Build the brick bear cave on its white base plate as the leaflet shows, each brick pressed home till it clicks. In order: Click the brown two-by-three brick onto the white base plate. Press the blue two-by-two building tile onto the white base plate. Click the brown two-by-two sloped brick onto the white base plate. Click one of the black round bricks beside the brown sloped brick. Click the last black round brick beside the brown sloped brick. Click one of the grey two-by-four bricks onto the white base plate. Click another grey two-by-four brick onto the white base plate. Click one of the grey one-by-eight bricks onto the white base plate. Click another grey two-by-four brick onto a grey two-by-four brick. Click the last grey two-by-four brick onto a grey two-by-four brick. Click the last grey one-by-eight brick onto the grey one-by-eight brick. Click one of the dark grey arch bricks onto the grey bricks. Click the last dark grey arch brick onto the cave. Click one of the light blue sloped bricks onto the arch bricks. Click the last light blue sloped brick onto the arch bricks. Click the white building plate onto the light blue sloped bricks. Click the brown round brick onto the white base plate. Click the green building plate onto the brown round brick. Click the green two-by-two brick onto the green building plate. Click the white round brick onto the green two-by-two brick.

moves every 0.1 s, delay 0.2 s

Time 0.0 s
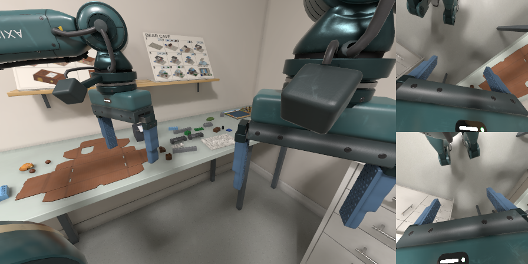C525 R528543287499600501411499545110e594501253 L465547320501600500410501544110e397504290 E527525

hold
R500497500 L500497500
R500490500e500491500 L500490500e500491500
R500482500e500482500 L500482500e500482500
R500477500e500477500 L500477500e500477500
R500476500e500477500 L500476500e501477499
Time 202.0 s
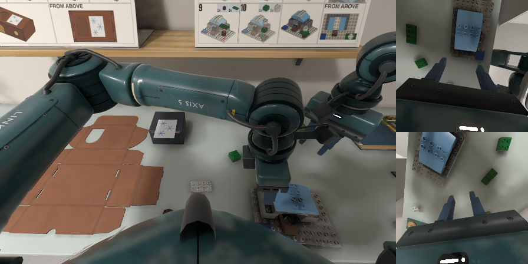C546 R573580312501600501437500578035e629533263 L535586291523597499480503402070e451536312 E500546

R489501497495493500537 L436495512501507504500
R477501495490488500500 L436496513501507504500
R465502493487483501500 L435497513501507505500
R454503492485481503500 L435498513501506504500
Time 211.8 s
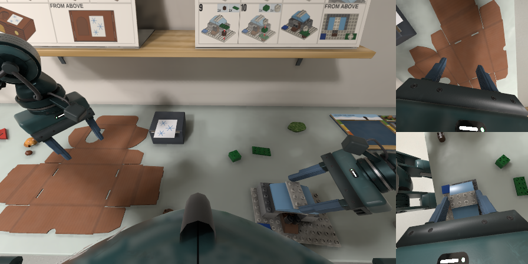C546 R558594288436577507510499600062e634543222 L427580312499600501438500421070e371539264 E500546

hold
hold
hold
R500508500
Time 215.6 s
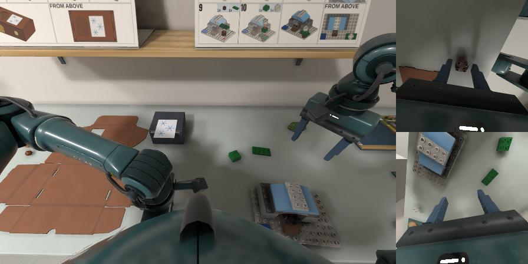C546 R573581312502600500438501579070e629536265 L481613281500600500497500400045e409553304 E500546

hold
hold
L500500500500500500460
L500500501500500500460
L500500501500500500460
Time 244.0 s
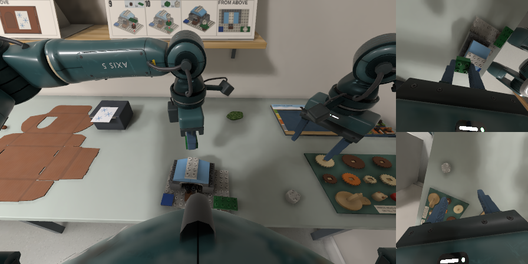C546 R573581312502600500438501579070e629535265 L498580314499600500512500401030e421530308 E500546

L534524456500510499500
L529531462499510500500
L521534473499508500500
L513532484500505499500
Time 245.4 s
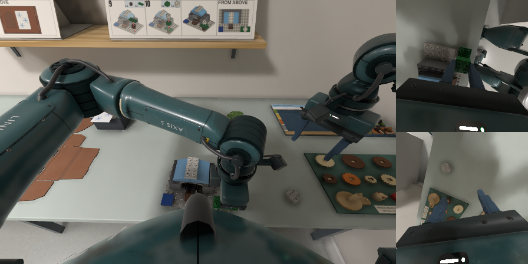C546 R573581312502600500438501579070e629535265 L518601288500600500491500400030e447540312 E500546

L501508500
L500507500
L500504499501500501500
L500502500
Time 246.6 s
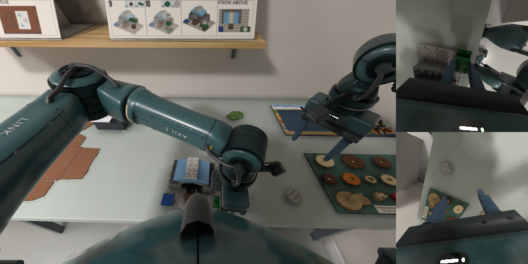C546 R573581312502600500438501579070e629535265 L518605288498600501491501400030e449541312 E500546

L500509500
L500511500
hold
hold
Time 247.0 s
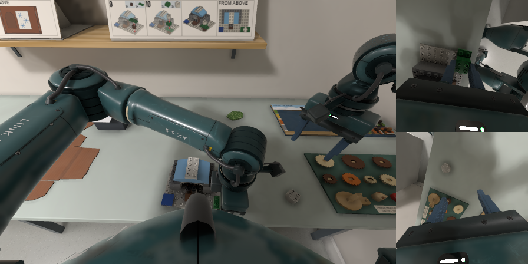C546 R573581312502600501438501579070e629535265 L518606288499600501490501400030e449542313 E500546

hold
L500508500
L500505500499500500510
L500504500499500500508
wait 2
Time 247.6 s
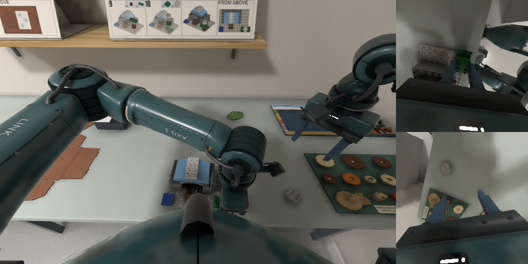C546 R573581312502600500438501579070e629535265 L518606288499600501490501400034e448542312 E500546

L500498500
L500491500
L498481501500501500500
L491469503500503500500
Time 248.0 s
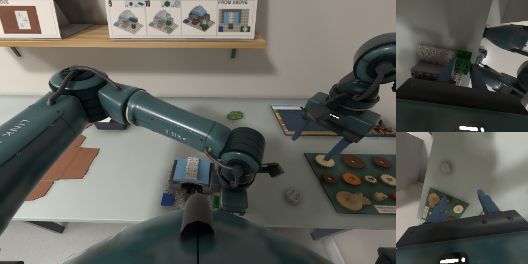C546 R573581312502600500438501579070e629535265 L518607288499600500491500400038e448542312 E500546

R500501499500500500475 L481461506500505500500
R499504496 L465464510500508500500
R497510491 L451472514500511500500
R494520482500499501500 L443480516500512500500
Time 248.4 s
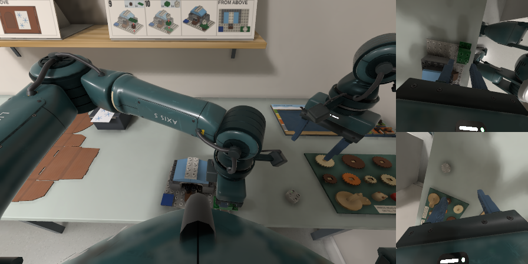C546 R573581312502600500438501579067e629535264 L514595289499600500487500401038e443536312 E500546

R493529475 L441485516500511501500
R493536471499499501500 L440488516500509501500
R492538473 L439491517500509501500
R494535479500499501500 L439493517500509501500
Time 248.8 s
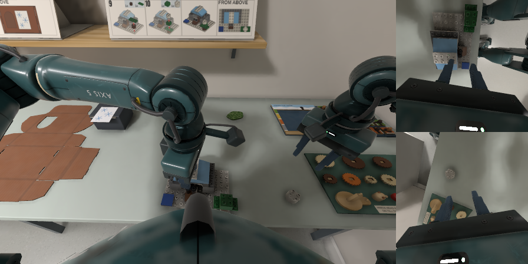C546 R571589305501600501438500578045e631538261 L492585295500600500471500404038e418532308 E500546

R496530486 L439494517500509501500
R498521492 L439496517500509501500e450503455
R499513497 L439497517499509501500
R500506500 L439497517499509501500
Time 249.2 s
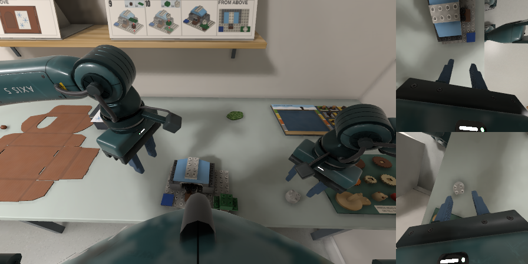C546 R568604296500600500437500577045e632542257 L466581302500600501458500409038e392535293 E500546

R500502500 L442498515500510501500
L450499513500510501500
L460500511500509500500
L473501508500506500500
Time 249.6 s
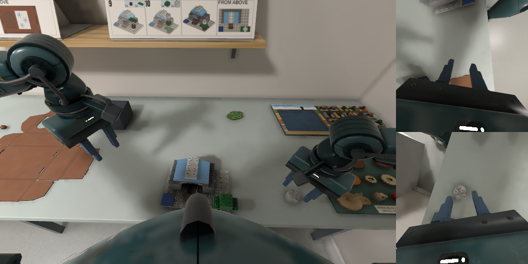C546 R568607295500600500437500577045e632543257 L441579309500600500446500416038e376537273 E500546

L484500505500504501500
L493500502
L498500501
hold
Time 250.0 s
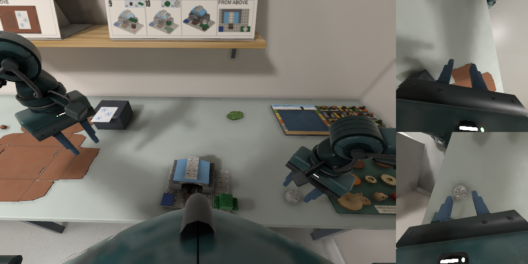C546 R568607295500600500437500577045e632543257 L428579312500600500438500422038e372539265 E500546

L500500500
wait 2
R500505499
R501510498
R501514497499501500500
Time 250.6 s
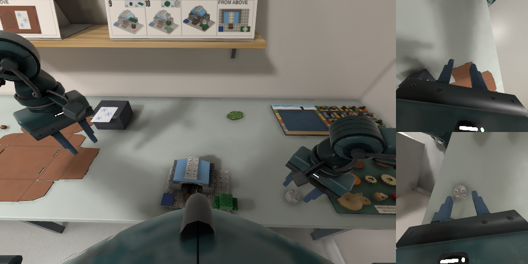C546 R568608295500600500437500577045e632543257 L427579312499600500438499422038e371539264 E500546

R501515498
R500512499
R500508500
hold
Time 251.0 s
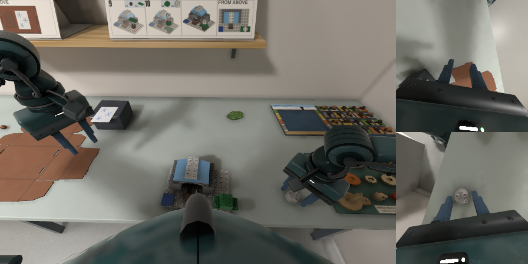C546 R568614294500600499437500578045e632545257 L427579312499600500438499422038e371539264 E500546

R500501500
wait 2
R500500500500500500460
R500500500500500500460
R500500500500500500460
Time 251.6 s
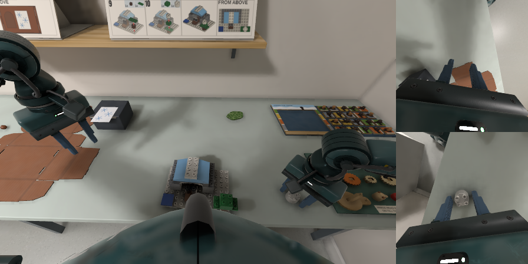C546 R568615294500600499437500578045e632545257 L427579312499600500438499422038e371539264 E500546

R500500500500500500464
hold
hold
hold
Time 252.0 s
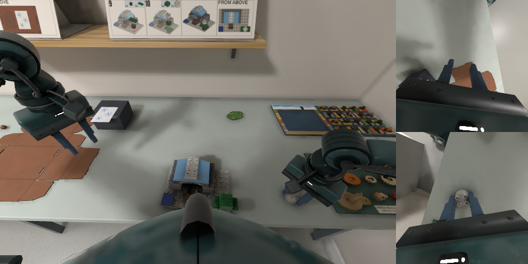C546 R568615294500600499437500578030e632545257 L427579312499600500438499422038e371539264 E500546

hold
R500494502
R499486506500501500500
R495478518500504500500e496491515
R488472530500508500500
R475470534500514499500
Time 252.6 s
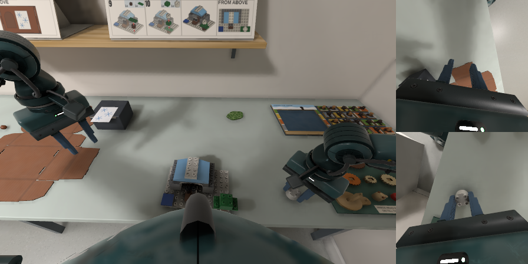C546 R568611296500600499438500579029e632545258 L427579312499600500438499422038e371539264 E500546

R462471529500520499500
R451476518500522500500
R445482507501522500500
R442489494501522500500e460490546
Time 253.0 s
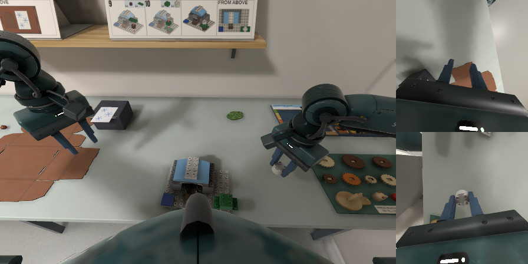C546 R555598309501600499458501591029e625540274 L427579312499600500438499422038e371539264 E500546

R444494484500521500500e456490541
R450499474500521500500e458494534
R457504466500521500500e461497528
R470506464500516501500e470500519
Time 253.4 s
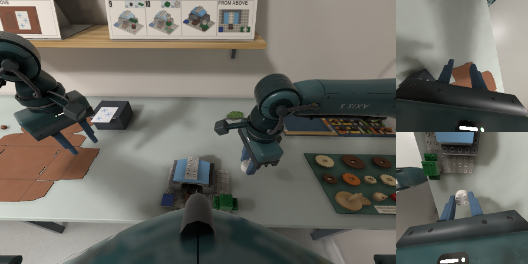C546 R531594305501600500488500599029e607536294 L427580312499600500438499422038e371538264 E500546

R483507467500510501500
R493506476500506501500
R497504484
hold
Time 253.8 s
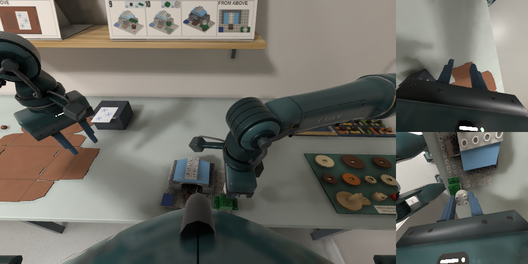C546 R520597291500600500508500600029e594536304 L427580312499600500438499422038e371539264 E500546

R500500498
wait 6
R499500500
hold
hold
